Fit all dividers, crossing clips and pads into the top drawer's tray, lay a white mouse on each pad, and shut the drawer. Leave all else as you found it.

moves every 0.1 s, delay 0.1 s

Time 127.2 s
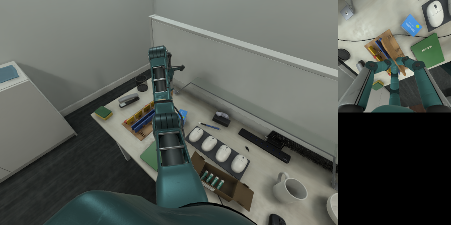C549 R492624393500600500480500402001t500493652i510506653m494503652e496596318 E541549

B500500465
B500500458
B500500451
R501499499 B500500444
B500500438
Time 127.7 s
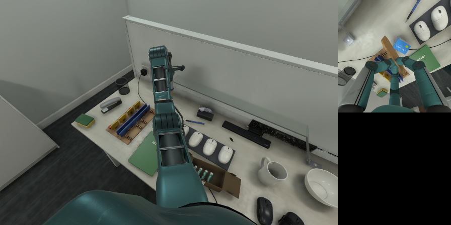C549 R493624393500600500480500402001t500493652i510506653m494503652e495596318 E541549

R501500500 B500500434
B500500429
B500500425
R501499500 B500500422
B500500419
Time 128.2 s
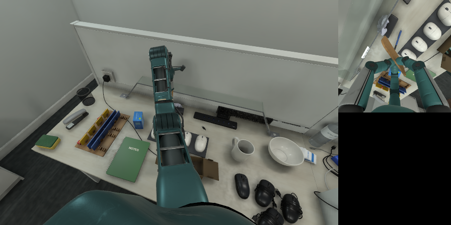C549 R493624393500600500480500402001t500493652i510506653m494503652e494596318 E541549

B500500417
B500500417
B500500416
Ri484491490 B500500417
B500500417
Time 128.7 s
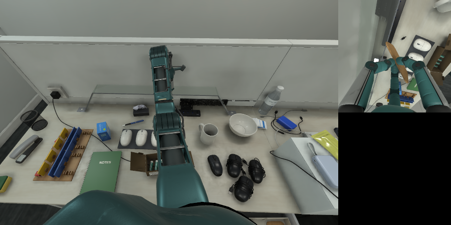C549 R493624393500600500480500402001t500493652i511506653m494503652e494596318 E541549

B500500420
R500500499 B500500422
B500500426
B500500431
R499500500 B500500436
